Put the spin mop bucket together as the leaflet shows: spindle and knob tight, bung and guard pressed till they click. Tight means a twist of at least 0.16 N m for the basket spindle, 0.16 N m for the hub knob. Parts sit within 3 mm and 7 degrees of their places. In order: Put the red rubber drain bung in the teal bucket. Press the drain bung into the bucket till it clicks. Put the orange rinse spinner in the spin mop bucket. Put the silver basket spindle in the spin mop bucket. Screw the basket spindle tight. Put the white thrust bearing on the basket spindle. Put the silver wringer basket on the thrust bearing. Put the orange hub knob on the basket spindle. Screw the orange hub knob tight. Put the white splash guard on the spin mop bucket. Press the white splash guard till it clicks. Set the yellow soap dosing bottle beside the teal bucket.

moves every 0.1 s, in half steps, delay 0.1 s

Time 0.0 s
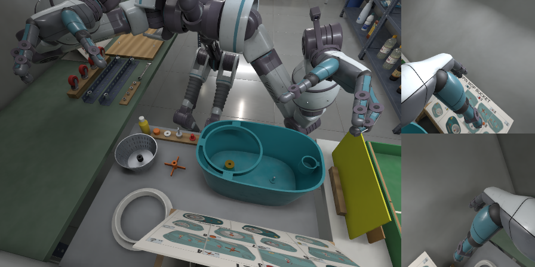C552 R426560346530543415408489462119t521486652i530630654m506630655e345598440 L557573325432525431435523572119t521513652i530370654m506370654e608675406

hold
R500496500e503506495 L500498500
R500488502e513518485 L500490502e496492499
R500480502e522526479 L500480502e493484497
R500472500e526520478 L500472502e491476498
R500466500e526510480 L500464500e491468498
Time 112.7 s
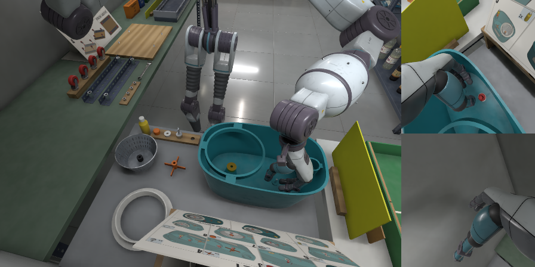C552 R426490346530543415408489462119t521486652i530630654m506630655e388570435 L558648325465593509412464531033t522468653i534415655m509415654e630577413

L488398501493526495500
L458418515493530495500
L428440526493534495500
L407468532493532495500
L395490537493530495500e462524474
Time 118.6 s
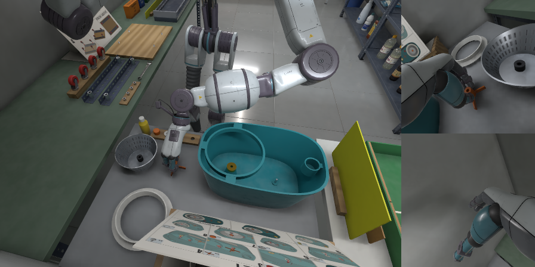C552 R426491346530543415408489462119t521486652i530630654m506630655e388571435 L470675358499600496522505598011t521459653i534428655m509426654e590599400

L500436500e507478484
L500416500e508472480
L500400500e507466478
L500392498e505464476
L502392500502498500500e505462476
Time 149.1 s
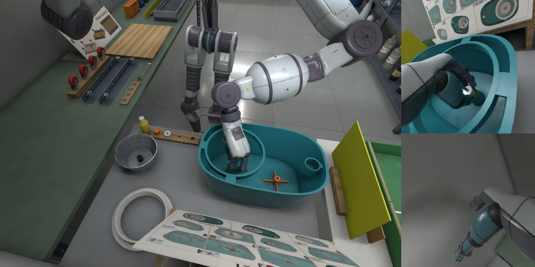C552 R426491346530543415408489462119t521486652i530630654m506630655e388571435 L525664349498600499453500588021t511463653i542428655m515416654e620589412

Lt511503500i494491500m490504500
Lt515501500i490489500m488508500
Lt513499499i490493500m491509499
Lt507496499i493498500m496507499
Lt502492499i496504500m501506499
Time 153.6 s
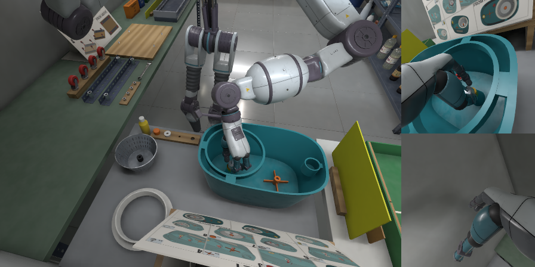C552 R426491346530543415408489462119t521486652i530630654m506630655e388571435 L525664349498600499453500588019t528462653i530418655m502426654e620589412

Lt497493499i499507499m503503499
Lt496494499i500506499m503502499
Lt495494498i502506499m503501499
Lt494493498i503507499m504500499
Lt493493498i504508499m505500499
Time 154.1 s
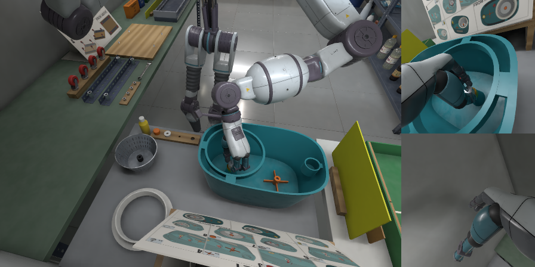C552 R426491346530543415408489462119t521486652i530630654m506630655e388571435 L525664349498600498453500588019t525462653i532422655m506424655e620589412

Lt492492498i504509498m505500498
Lt492491498i503509498m505501498
Lt494491498i502509499m505502498
Lt496490498i500508499
Lt496499500i502502500m502499499
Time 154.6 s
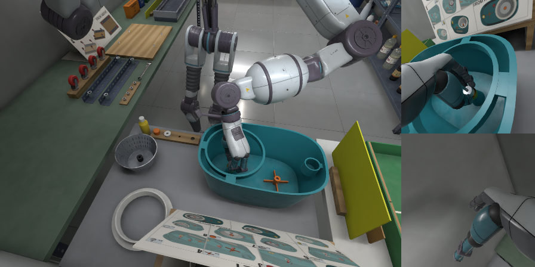C552 R426491346530543415408489462119t521486652i530630654m506630655e388571435 L525664349498600499453500588017t515461653i538429655m515419654e620589412

Lt496502500i504499500m500497500
Lt497503500i505498500m499496500
Lt503504500i501495500m495499500
Lt510504500i495491500m490503500
Lt515502500i490490500m487507500
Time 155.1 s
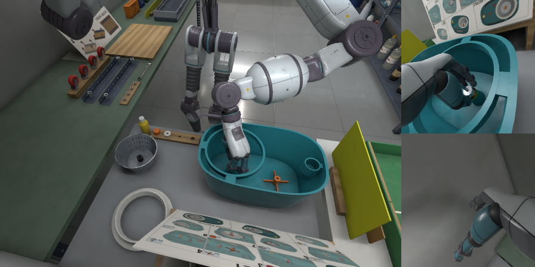C552 R426491346530543415408489462119t521486652i530630654m506630655e388571435 L525664349498600499453500588025t515465653i541424655m511416654e620589412

Lt514500500i490491500m489508500
Lt508496500i493497500m495507500
Lt503493499i496503500m501507499
Lt499490498i497507499m504507498
Lt497492499i498507499m504504499
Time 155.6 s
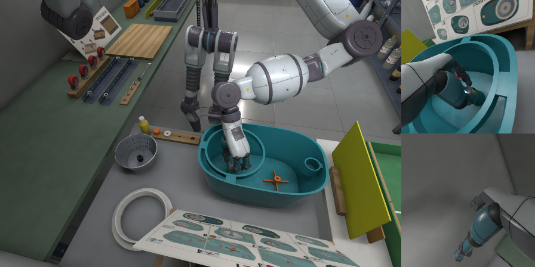C552 R426491346530543415408489462119t521486652i530630654m506630655e388571435 L525664349498600498453500588019t528462653i530419655m502426654e620589412

Lt496493499i500506499
Lt496494499i501506499m503501499
Lt494493498i503507499m503500499
Lt493493498i504508499m505500499
Lt492493498i504509499m505500499
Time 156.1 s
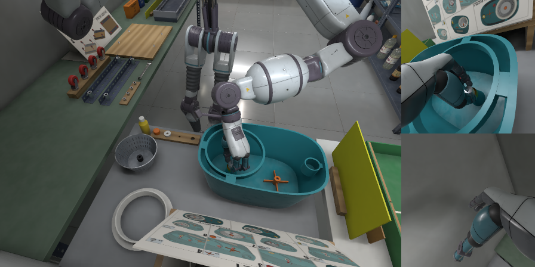C552 R426491346530543415408489462119t521486652i530630654m506630655e388571435 L525664349498600499453500588019t523462654i533422656m507423655e620589412

Lt493492498i503509498m506501498
Lt494491498i502509498m505502498
Lt495490498i501509499m504502498
Lt496498500i502503500m503499499
Lt496501500i504501500m501498499
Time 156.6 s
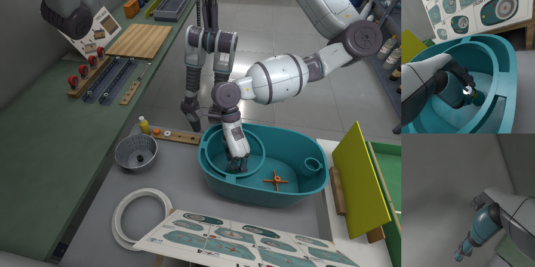C552 R426491346530543415408489462119t521486652i530630654m506630655e388571435 L525664349498600499453500588017t514461653i538429655m515419655e620589412

Lt497503500i505499500m499496500
Lt500503500i503497500m497498500
Lt507504500i498493500m492501500
Lt513502500i492490500m488506500
Lt515500500i489490500m488508500
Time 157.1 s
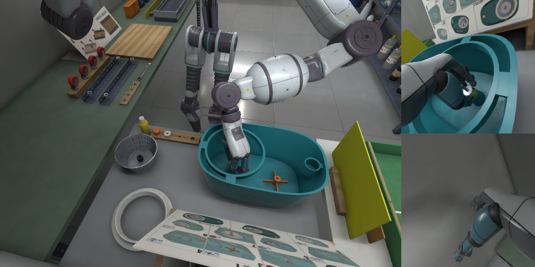C552 R426491346530543415408489462119t521486652i530630654m506630655e388571435 L525664349498600498453500588025t516465654i541425655m510416654e620589412

Lt511498500i491494500m493508500
Lt505495499i494500499m499507499
Lt500491498i497506499m503506499
Lt498490498i498507499m504505499
Lt497493499i499506500m503503500
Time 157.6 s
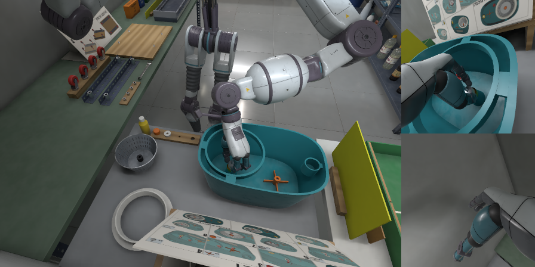C552 R426491346530543415408489462119t521486652i530630654m506630655e388571435 L525664349498600498453500588018t528462653i529420655m503427654e620589412

Lt496493499i500506499m502502499
Lt495493499i502507499m503501499
Lt493493498i504507498m504500498
Lt492493498i504508499m505500498
Lt492492498i504509499m506500498
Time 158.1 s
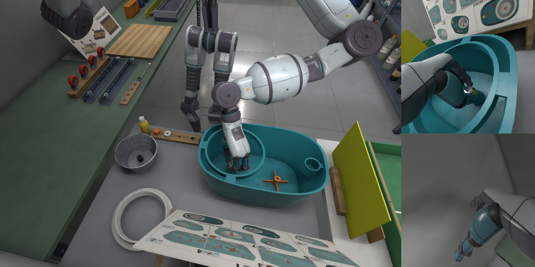C552 R426491346530543415408489462119t521486652i530630654m506630655e388571435 L525664349498600498453500588019t524462654i533422655m507423655e620589412

Lt493491498i503509499m506501498
Lt494491498i502509499
Lt496490498i500508499m502503499
Lt496500500i503502500m501499500
Lt497503500i505499500m500496500
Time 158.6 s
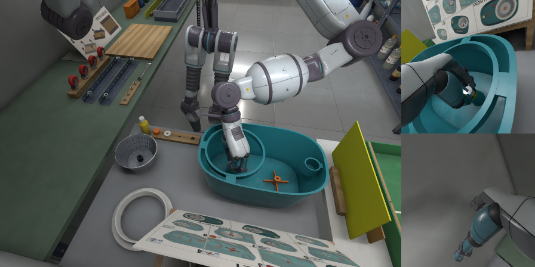C552 R426491346530543415408489462119t521486652i530630654m506630655e388571435 L525664349498600498453500588017t513461653i539430656m516418655e620589412

Li504497500m499497500
L500502500t504504500i500494500m494499500
Lt511503500i494491500m490504500
Lt515501500i490490500m487508500
Lt513499499i490493499m491509499
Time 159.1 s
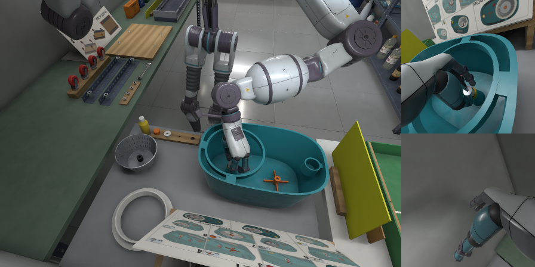C552 R426491346530543415408489462119t521486652i530630654m506630655e388571435 L525665349498600499453500588026t519466654i539422655m507417655e620589412

Lt507496499i493498499m496507499
Lt502493499i496504499m502506499
Lt499490499i497507500m504506499
Lt497492499m504503499
Lt496494499i500506499
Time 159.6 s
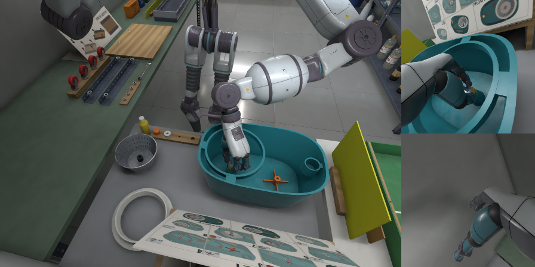C552 R426491346530543415408489462119t521486652i530630654m506630655e388571435 L525664349498600498453500588018t528461653i529420655m503426654e620589412

Lt495494499i502506499m503501499
Lt494494499i503507499m503501499
Lt493493498i504508499m504500499
Lt492492498i504509499m505500499
Lt492491498i504509498m506501498
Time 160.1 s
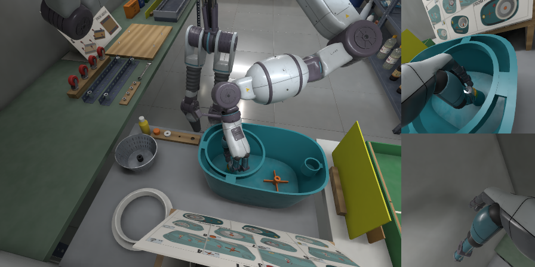C552 R426491346530543415408489462119t521486652i530630654m506630655e388571435 L525664349498600498453500588019t521462654i534424656m509421655e620589412

Lt493491498i502509498m506502498
Li501508499
Lt496499499i502503500m502500499
Lt497502500i504500500m500497499
Lt497503500i505498500m499496499
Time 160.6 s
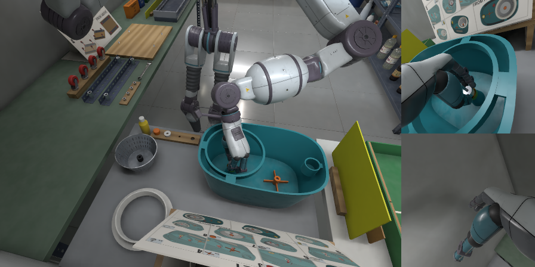C552 R426491346530543415408489462119t521486652i530630654m506630655e388571435 L525664349498600498453500588018t513462653i539429655m516418655e620589412

Lt501503500i502496500m496498500
Lt508504500i496492500m491502500
Lt514502500i491490500m488507500
Lt515500500i489491500m489509500
Lt510497500i492496500m494508500
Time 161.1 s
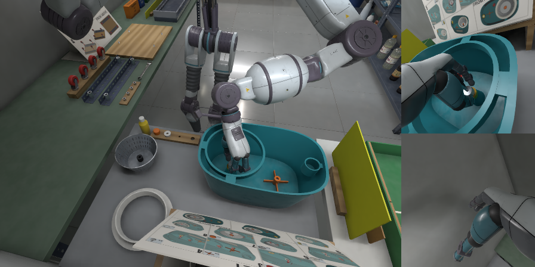C552 R426491346530543415408489462119t521486652i530630654m506630655e388571435 L525664349498600498453500588026t524466653i534418655m503421654e620589412

Lt504494499i495502499m499506499
Lt499491499i497506499m503506499
Lt498491498i498507499m504505499
Lt496493499m503503500
Lt496494498i501506499m503501499
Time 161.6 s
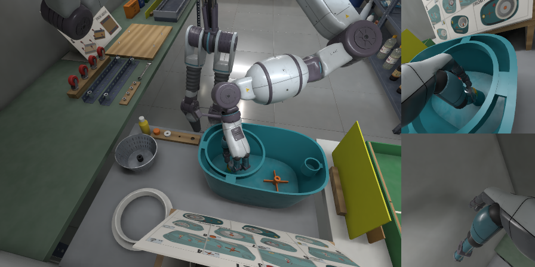C552 R426491346530543415408489462119t521486652i530630654m506630655e388571435 L525664349498600498453500588017t528461653i528420655m504426654e620589412

Lt494494499i503507499m503500499
Lt493493498i504508499m504500498
Lt492493498i504508499m505500499
Lt492492498i504509499m506501499
Lt493491498i503509498m506502498
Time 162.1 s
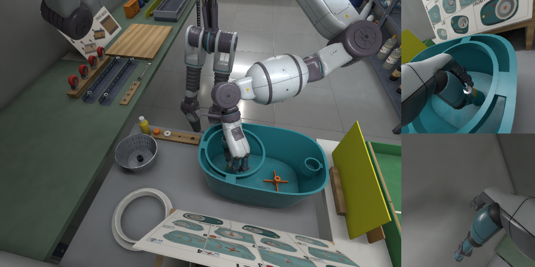C552 R426491346530543415408489462119t521486652i530630654m506630655e388571435 L525664349498600498453500588019t521462653i535424655m509421655e620589412

Lt494490498i502509498m504502498
Li500507499
Lt496500500i503501501m501498500
Lt497503500i505498501m500496500
Lt499504500i504497500m498497500
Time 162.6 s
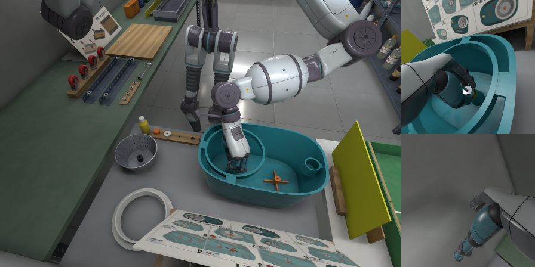C552 R426491346530543415408489462119t521486652i530630654m506630655e388571435 L525664349498600499453500588019t512462653i541429656m516416655e620589412

Lt505504500i499493500m493500500
Lt512503500i493490500m489505500
Lt515501500i489489500m488509500
Lt512498499i490493499m492509499
Lt506495499i494500499m497507499
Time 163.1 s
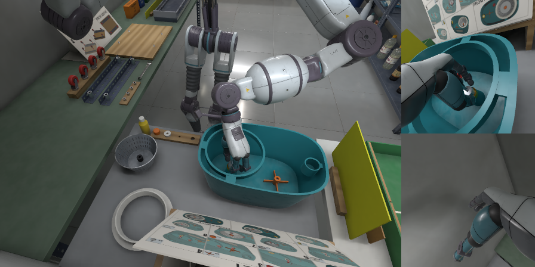C552 R426491346530543415408489462119t521486652i530630654m506630655e388571435 L525664349498600498453500588025t527465653i532417655m502423655e620589412

Lt501492499i496505499m502506499
Lt499490499i498507500m504506499
Lt497493499i499506499m503503499
Lt496494499i501506499m503502499
Lt495494499i502507499m503501499
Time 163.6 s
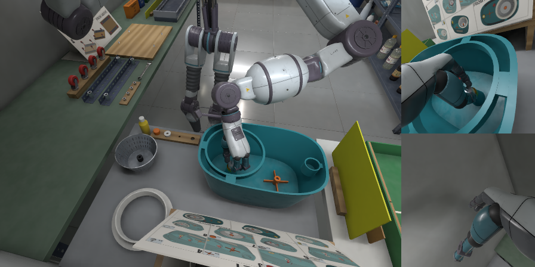C552 R426491346530543415408489462119t521486652i530630654m506630655e388571435 L525664349498600498453500588018t527461653i529420655m504426654e620589412

Lt493494498i503507499m504500499
Lt493493498i504508499m505500498
Lt492492498i504509499m505500498
Lt493491498i503509499m505501498
Lt494491498i502509498m505502498
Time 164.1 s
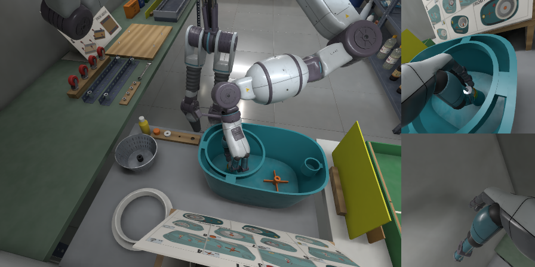C552 R426491346530543415408489462119t521486652i530630654m506630655e388571435 L525664349498600498453500588019t519462653i536425655m511420655e620589412

Li501508499
Lt496499500i502502500m502500500
Lt496502500i504499500m500497500
Lt497503500i504497500m499497500
Lt502504500i501495500m495499499
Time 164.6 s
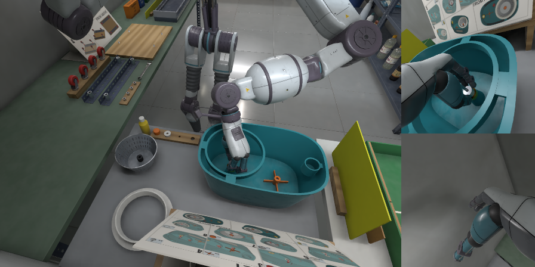C552 R426491346530543415408489462119t521486652i530630654m506630655e388571435 L525665349498600499453500588020t511463653i542429655m516416654e620589412

Lt510504500i495491500m490503500
L500500500t515502500i490490500m487507500
Lt515500500i490491500m489508500
Lt508496500i493497500m495507500
Lt502493499i496503499m501506499
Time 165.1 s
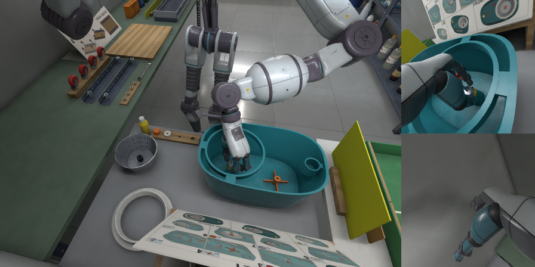C552 R426491346530543415408489462119t521486652i530630654m506630655e388571435 L525665349498600498453500588026t527466653i532417655m501423654e620589412

Lt499490498i497507499m504506498
Lt497492499i498507499m504504499
Lt497493499i500506500
Lt496494498i502506499m503501499
Lt494493498i503507499m503501499
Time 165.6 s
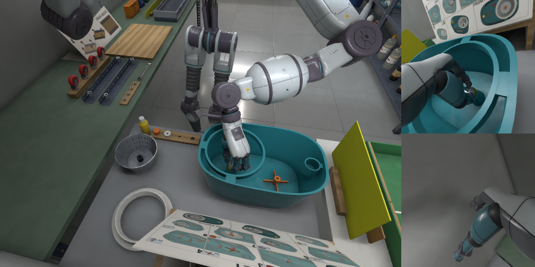C552 R426491346530543415408489462119t521486652i530630654m506630655e388571435 L525664349498600498453500588018t527461654i529420656m504426654e620589412

Lt493493498i503508498m505500498
Lt492492499i504509499m505500499
Lt493492499i503509499m506500499
Lt494491498i503509499m505502499
Lt495490498i501508499m504502499
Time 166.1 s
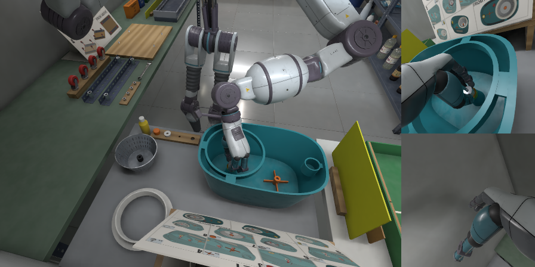C552 R426491346530543415408489462119t521486652i530630654m506630655e388571435 L525664349498600498453500588018t516462654i537427656m513419655e620589412

Lt496498499i502503499m503500499
Lt496501500i503500500m501498499
Lt497503500i505499500m499496499
Lt500503499i503497500m497497499
Lt507504500i498493500m492501500
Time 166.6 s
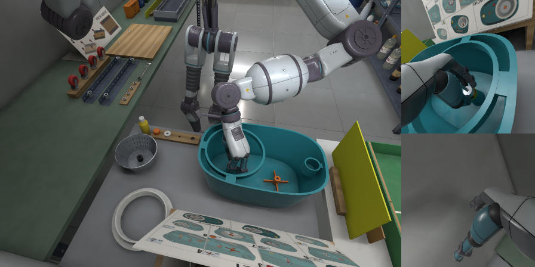C552 R426491346530543415408489462119t521486652i530630654m506630655e388571435 L525665349498600499453500588022t511464653i543428655m515415654e620589412

Lt513503500i492490500m488506500
Lt516501500i489490500m488509500
Lt511498500i491494500m493508500
Lt505494499i494501499m499506499
Lt500491499i497506499m503506499
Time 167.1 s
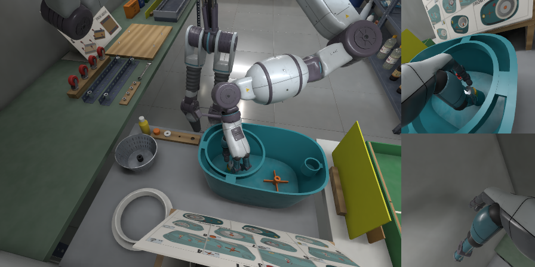C552 R426491346530543415408489462119t521486652i530630654m506630655e388571435 L525665349498600498453500588023t528464653i530417655m501425654e620589412

Lt498490498i498507499m504506499
Lt496493499i499506500m503503500
Li501506499m503502499
Lt495494499i502507499m503501499
Lt493493498i504507499m504500499
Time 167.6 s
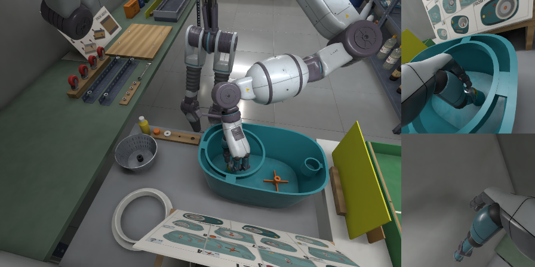C552 R426491346530543415408489462119t521486652i530630654m506630655e388571435 L525664349498600498453500588018t527462653i530421655m505425655e620589412

Lt492493498i504508499m505500499
Lt492492498i504509499m505500498
Lt493491498i503509499m505501498
Lt494490498i502509498m504502498
Lt496490498
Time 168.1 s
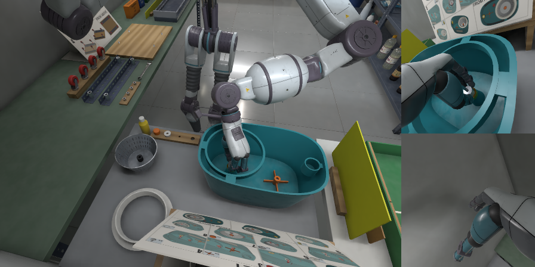C552 R426491346530543415408489462119t521486652i530630654m506630655e388571435 L525664349498600498453500588018t515461653i538428655m514419655e620589412

Lt496500500i502502500m502499500
Lt497503500i504499500m500496499
Lt498504500i504498500m499497499
Lt504504500i500494500m494499500
L500500500t511503500i494491500m490504500
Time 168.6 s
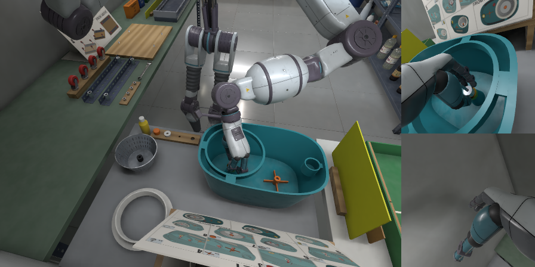C552 R426491346530543415408489462119t521486652i530630654m506630655e388571435 L525665349498600499453500588022t511464653i543428655m515415654e620589412

Lt516501500i490490500m487508500
Lt513499500i490493500m491509500
Lt507496499i493498500m496507500
Lt501492499i496504500m502506500
Lt499490498i498507499m504506498
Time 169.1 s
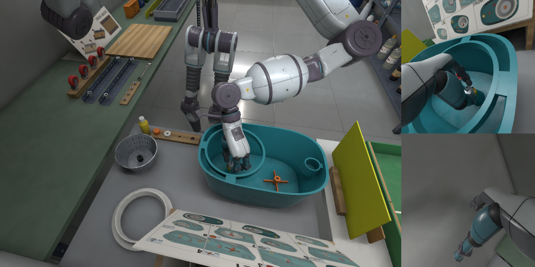C552 R426491346530543415408489462119t521486652i530630654m506630655e388571435 L525665349498600498453500588020t528462653i530418655m502426654e620589412

Lt497492499i499507499m503503499
Lt496494499i500506499m502502499
Lt495494499i501506499m503501499
Lt494494499i503507499m504500499
Lt493493498i504508498m505500498
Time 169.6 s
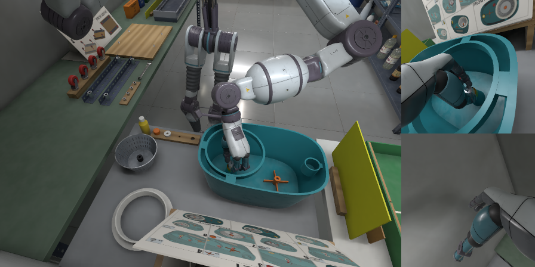C552 R426491346530543415408489462119t521486652i530630654m506630655e388571435 L525664349498600498453500588019t525462654i531421656m506424655e620589412

Lt492492498i504509499m505500499
Lt492491498i503510499m505501499
Lt493491498i502510499m505502498
hold
Lt496499499i502503499m502500499
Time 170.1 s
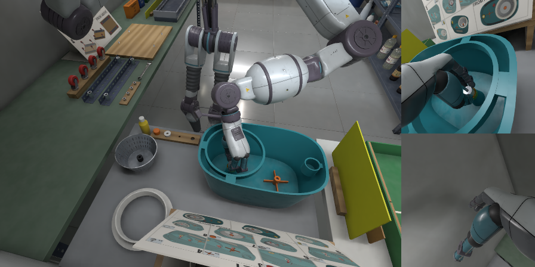C552 R426491346530543415408489462119t521486652i530630654m506630655e388571435 L525664349498600498453500588018t515461653i538428656m514419655e620589412

Lt497502500i504500500m500497500
Lt497503500i505499500m499496500
Lt501503500i502496500m496498500
Lt508504500i497492500m492502500
Lt514502500i491490500m488507500
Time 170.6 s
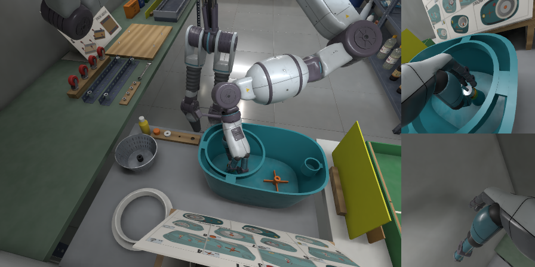C552 R426491346530543415408489462119t521486652i530630654m506630655e388571435 L525665349498600499453500588024t514465653i541425655m511415655e620589412

Lt515500500i489491500m489509500
Lt510497500i492496500
Lt504494499i495502499m500506499
Lt499491498i497506499m504506498
Lt498491498i498507499m504506498
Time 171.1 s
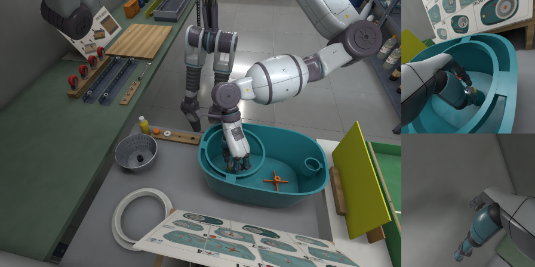C552 R426491346530543415408489462119t521486652i530630654m506630655e388571435 L525665349498600498453500588018t528461653i529419655m502426654e620589412

Lt496493499m503503499
Lt496494499i501506499m502502499
Lt494494499i503507499m503500499
Lt493493499i504508499m504500499
Lt492493499i504509499m505500499
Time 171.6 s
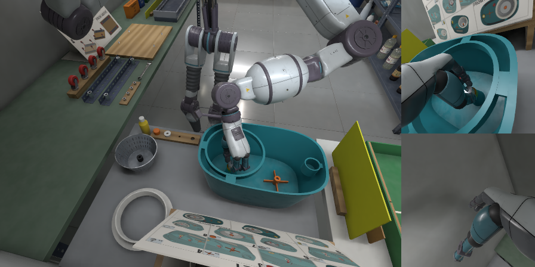C552 R426491346530543415408489462119t521486652i530630654m506630655e388571435 L525664349498600498453500588019t525462653i531421655m506424654e620589412

Lt493492498i503509499m506501499
Lt493491498i503509499m506501499
Lt494490498i502509499m504502498
Lm502503498
Lt496500500i503501500m501498499
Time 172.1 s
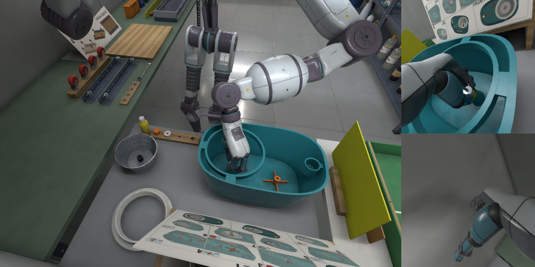C552 R426491346530543415408489462119t521486652i530630654m506630655e388571435 L525664349498600498453500588017t514461654i539429656m515418655e620589412

Lt497503499i505498499m500496499
Lt499504499i503497499m498497499
Lt505504500i499493500m493500500
Lt512503500i493490500m489505500
Lt516501500i489490500m488509500
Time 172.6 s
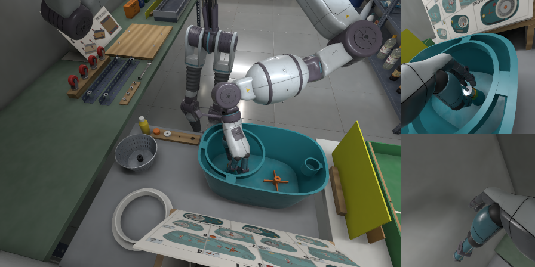C552 R426491346530543415408489462119t521486652i530630654m506630655e388571435 L525665349498600499453500588025t514465653i541425655m511415654e620589412

Lt512499500i490494500m492509500
Lt506496500i494499500m497507500
Lt501492499i497505500m502506499
Lt499490498i498507499m504506498
Lt497493499i499507499m503503499
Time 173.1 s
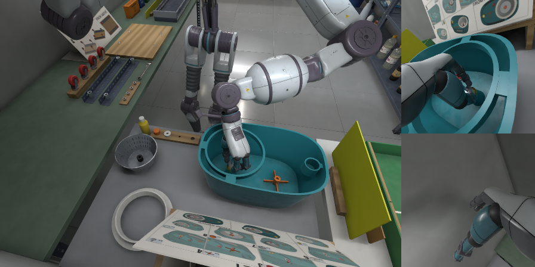C552 R426491346530543415408489462119t521486652i530630654m506630655e388571435 L525665349498600498453500588018t528461653i529420655m503427654e620589412

Lt496494499i500506499m502502499
Lt495494499i502507499m503501499
Lt494493498i503507499m504500499
Lt493493498i504508499m505500499
Lt492492498i504509498m505500498
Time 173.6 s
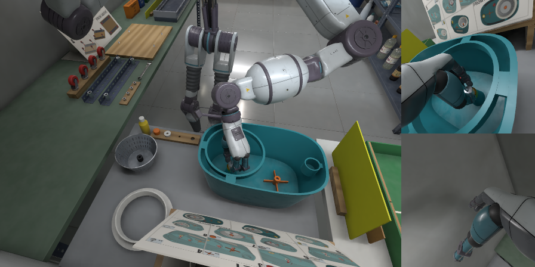C552 R426491346530543415408489462119t521486652i530630654m506630655e388571435 L525665349498600498453500588019t523462653i533422656m508423655e620589412

L500502500t492491498i503510498m506501498
Lt494491498i502509498m505502498
Lt496490498i501508499m503503499
Lt496499500i502502500m502499500
Lt497502500i504500500m500497499
